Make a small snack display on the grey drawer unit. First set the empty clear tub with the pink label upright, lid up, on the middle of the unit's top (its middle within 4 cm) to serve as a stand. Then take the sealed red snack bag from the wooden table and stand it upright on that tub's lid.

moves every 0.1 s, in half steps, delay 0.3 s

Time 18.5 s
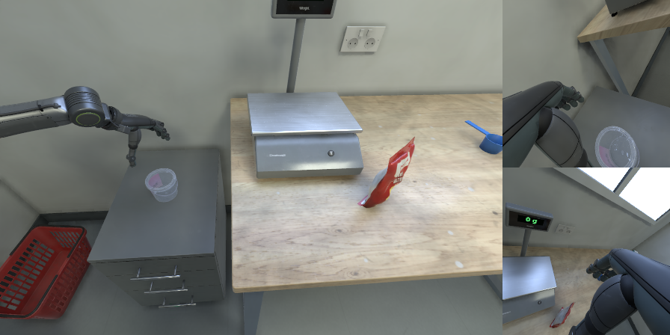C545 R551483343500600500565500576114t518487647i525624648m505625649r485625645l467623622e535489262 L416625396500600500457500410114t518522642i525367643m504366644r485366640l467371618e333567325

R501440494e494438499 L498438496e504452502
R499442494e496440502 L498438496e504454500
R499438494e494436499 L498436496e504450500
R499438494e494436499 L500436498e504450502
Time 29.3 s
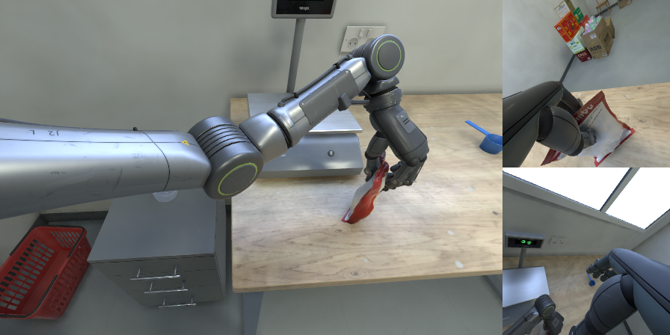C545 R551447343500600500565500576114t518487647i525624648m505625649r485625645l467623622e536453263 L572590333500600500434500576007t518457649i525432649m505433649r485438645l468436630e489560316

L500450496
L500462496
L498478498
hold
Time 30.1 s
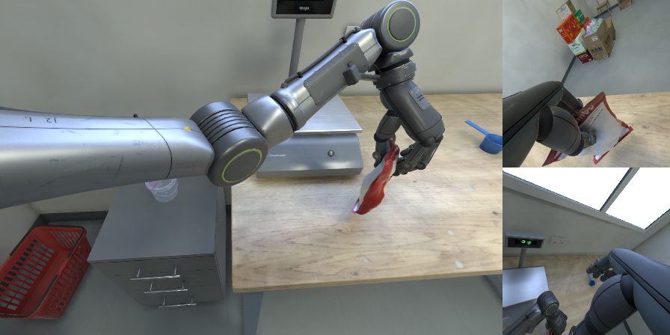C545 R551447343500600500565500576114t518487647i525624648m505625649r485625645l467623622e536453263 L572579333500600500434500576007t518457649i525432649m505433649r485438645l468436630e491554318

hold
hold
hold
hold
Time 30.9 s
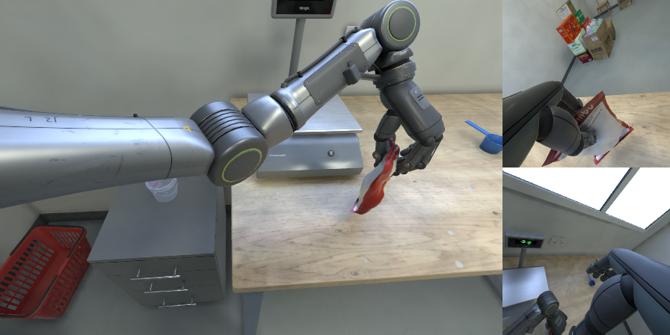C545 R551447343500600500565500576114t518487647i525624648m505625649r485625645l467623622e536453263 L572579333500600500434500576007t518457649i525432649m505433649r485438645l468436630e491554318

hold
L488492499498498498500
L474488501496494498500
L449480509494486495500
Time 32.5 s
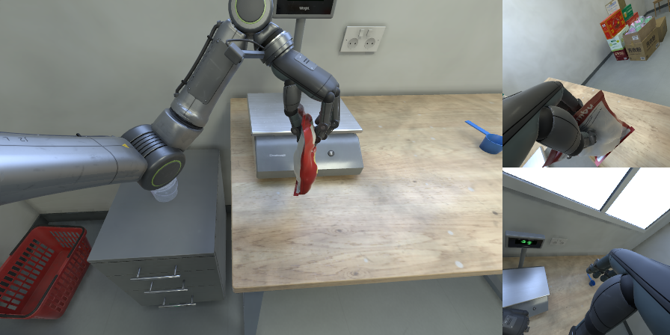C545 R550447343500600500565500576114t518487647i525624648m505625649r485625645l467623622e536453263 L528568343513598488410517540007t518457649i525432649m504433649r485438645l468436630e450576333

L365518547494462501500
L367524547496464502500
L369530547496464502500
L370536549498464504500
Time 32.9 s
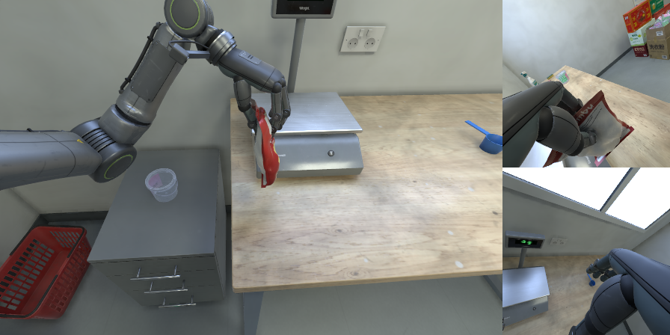C545 R550447343500600500565500576114t518487647i525624648m505625649r485625645l467623622e537453263 L506570350517598486404519519007t518457649i525432649m504433649r485439645l468437630e421579339

L372540549498464504500
L374544552500466504500
L378548552499466506500
L380552554501468506500
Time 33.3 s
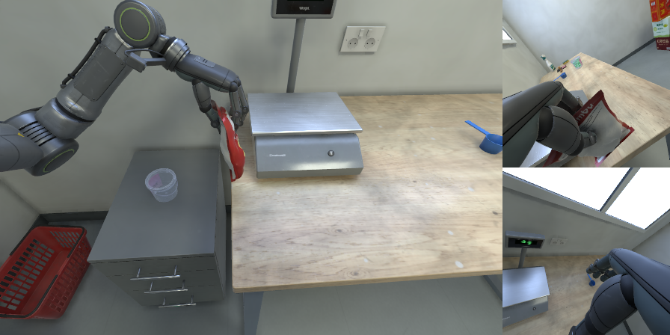C545 R550447343500600500565500576114t518487647i525624648m505625649r485625645l467623622e537453263 L486575358519598488402519499007t518457649i525432649m504433649r485439645l468437630e390574340

L382556554501468508500
L384560555503468508500
L386564555503468508500
L390568555503468508500
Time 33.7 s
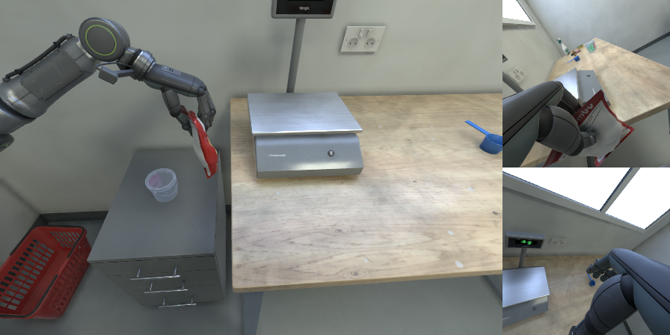C545 R550447343500600500565500576114t518487647i525624648m505625649r485625645l467623622e537453263 L466583367518598491403516481007t518457649i525432649m504433649r485439645l468437630e364566334

L392570555505470511500
L394572556505470511500
L396574556505470513500
L398578556505470513500
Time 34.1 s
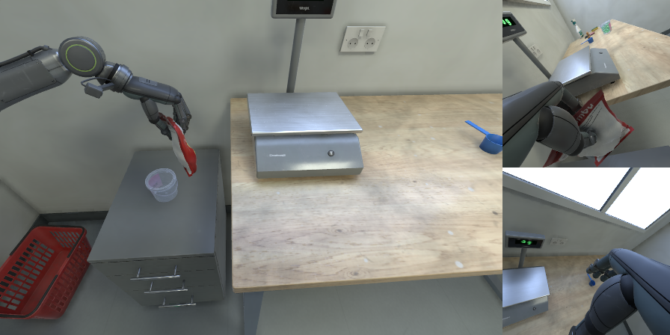C545 R550447343500600500565500576114t518487647i525624648m505625649r485625645l467623622e537453263 L448593376515599494407512465007t518457649i525432649m504433649r485439645l468437630e347557327

L400578556507472513500
L404580555507474513500
L412582552507476513500
L427582543505480511500
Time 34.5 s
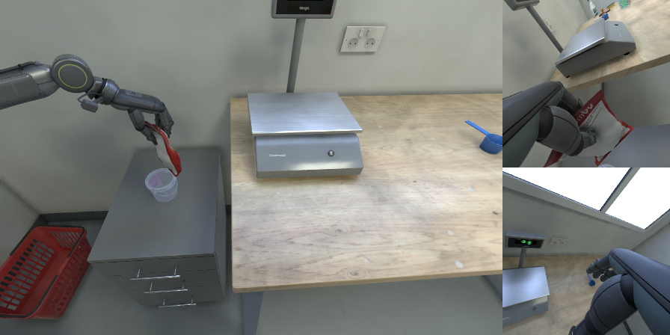C545 R550447343500600500565500576114t518487647i525624648m505625649r485625645l467623622e537453263 L431606385509600498413507450007t518457649i525432649m504433649r485439645l468437630e339553321

L445580531503484508500
L464572518503490506500
L481560508
L492544501
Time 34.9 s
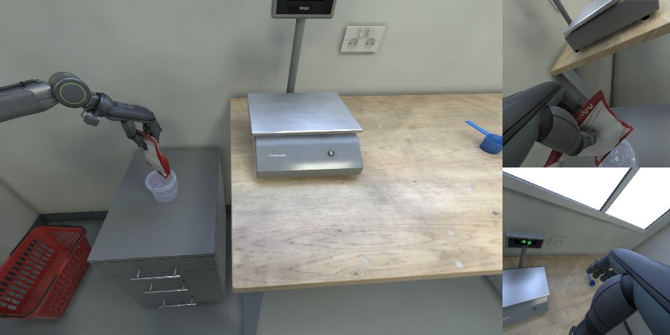C545 R550447343500600500565500576114t518487647i525624648m505625649r485625645l467623622e537453263 L417619394504600501420504440007t518457649i525432649m504433649r485439645l468437630e337557317

L498530500
L500516498
hold
hold
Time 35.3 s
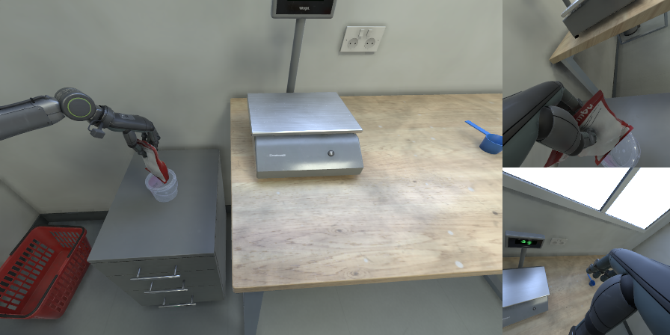C545 R550447343500600500565500576114t518487647i525624648m505625649r485625645l467623622e537453263 L414629396501600502422503438007t518457649i525432649m504433649r485439645l468437630e339564314

hold
hold
hold
hold
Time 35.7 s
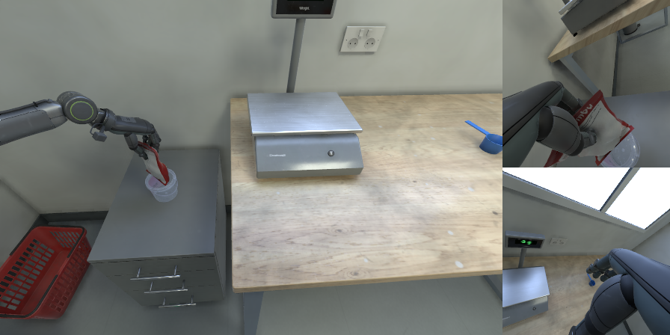C545 R550447343500600500565500576114t518487647i525624648m505625649r485625645l467623622e537453263 L414631396501600503422503438007t518457649i525432649m504433649r485439645l468437630e340566314

hold
hold
hold
L500498498
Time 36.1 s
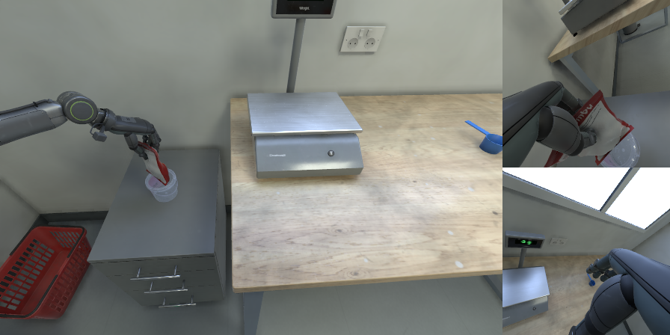C545 R550447343500600500565500576114t518487647i525624648m505625649r485625645l467623622e537453263 L414631396501600503422503438007t518457649i525432649m504433649r485439645l468437630e340566314

L500502498
L500508498
L500512498502500500500
L500518498
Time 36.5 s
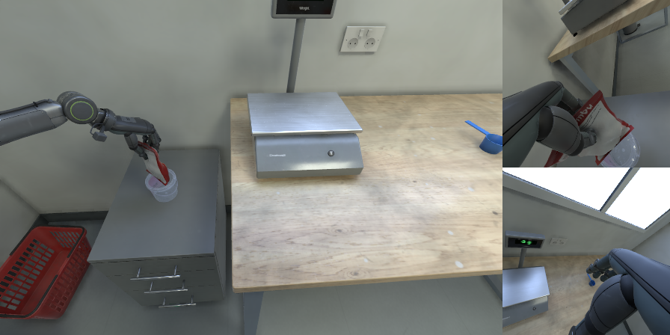C545 R550447343500600500565500576114t518487647i525624648m505625649r485625645l467623622e537453263 L414631396501600503422503438007t518457649i525432649m504433649r485439645l468437630e340566314

L500520498504500502500
L498522498
L498520498
L498514498
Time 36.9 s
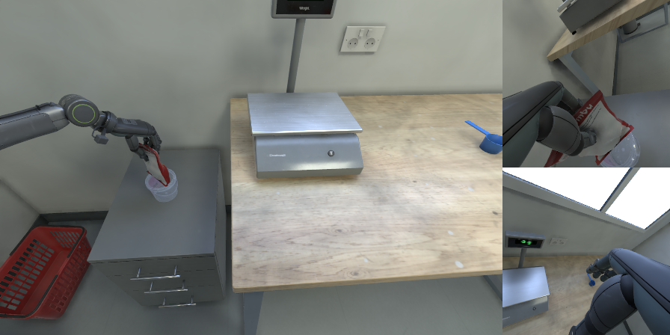C545 R550447343500600500565500576114t518487647i525624648m505625649r485625645l467623622e537453263 L414633396501600503422503438007t518457649i525432649m504433649r485439645l468437630e341568313

L500510498502498500500
hold
hold
hold
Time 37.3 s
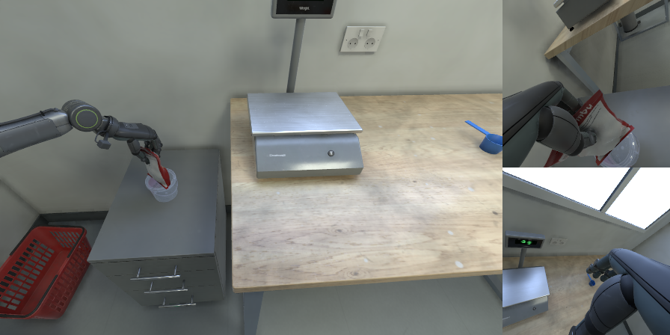C545 R550447343500600500565500576114t518487647i525624648m505625649r485625645l467623622e537453263 L413637396500600504422503438007t518457649i525432649m504433649r485439645l468437630e342570312

hold
Lt500501499i500499500m500498500r500497500l499496501
Lt499514501i500485502m500485502r500485502l497486503
Lt500528500i500473501m500477500r500472501l498467501
Lt500529499i500471499m500475499r501470500l501466499
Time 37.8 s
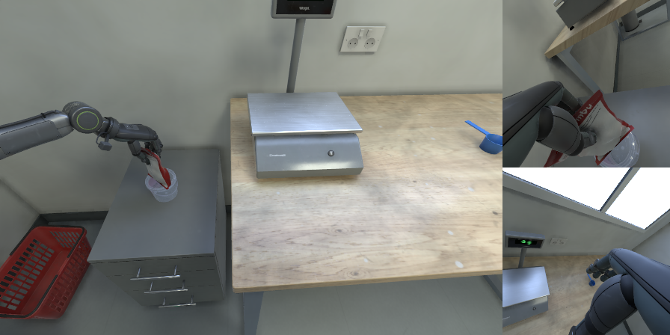C545 R550447343500600500565500576114t518487647i525624648m505625649r485625645l467623622e537453263 L414637396500600505422503437007t518457649i525432649m504433649r485439645l468437630e342571312

Li500481499m500483499
Lt500509499i500491499m500487499r500487499l502490497
Lt500503500r500492499
hold
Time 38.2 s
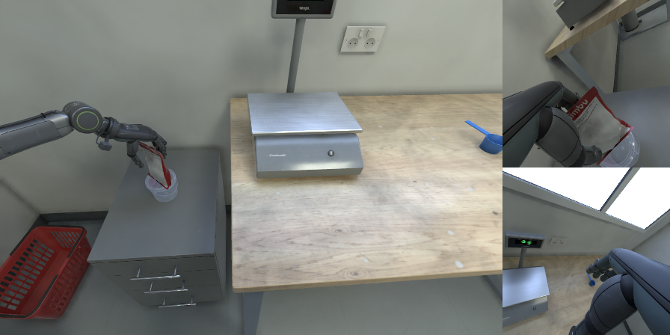C545 R550447343500600500565500576114t518487647i525624648m505625649r485625645l467623622e537453263 L414637396500600505422503437063t518486648i525403650m504407649r485408646l466401632e342571312

hold
hold
hold
hold
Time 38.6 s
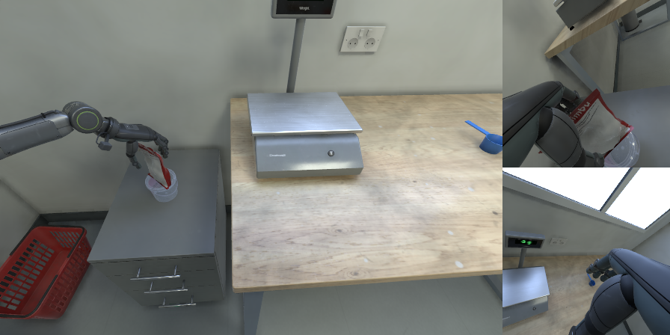C545 R550447343500600500565500576114t518487647i525624648m505625649r485625645l467623622e537453263 L414637396500600505422503437075t518491648i525398649m504398649r485398645l467395630e342571311

hold
hold
hold
hold
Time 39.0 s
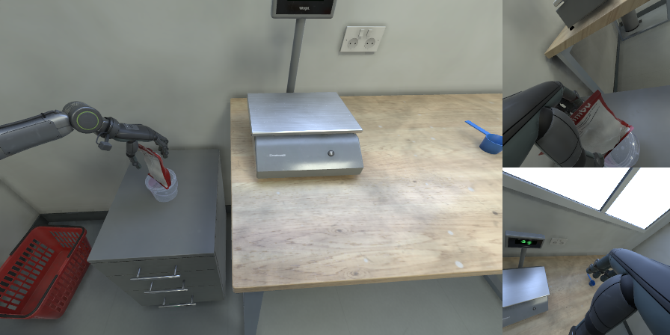C545 R550447343500600500565500576114t518487647i525624648m505625649r485625645l467623622e537453263 L413637396500600505422503437075t518491648i525398649m504397649r485397645l467395630e342571311

hold
hold
L500490498t500503500i500497500m500497500r500497500l501500501
L500484498t500507500i500493500m500494500r500493500l501497500
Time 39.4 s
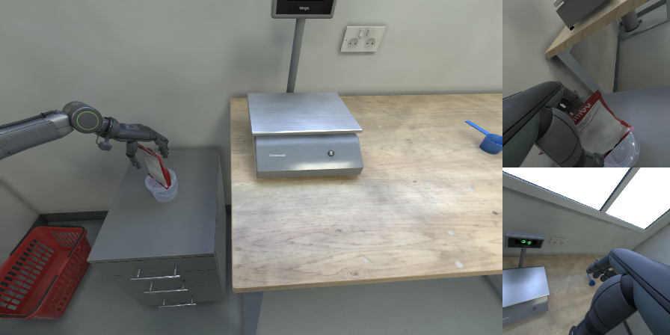C545 R550447343500600500565500576114t518487647i525624648m505625649r485625645l467623622e537453263 L413637396500600505422503437075t518491648i525398649m504397649r485397645l467395630e342571312

L500470496t500510500i500491500m500491500r500490500l500494498
L500458496t500509500i500491500m500491500r500491500l499491496
L498440496t500506500
L500424498l499493497
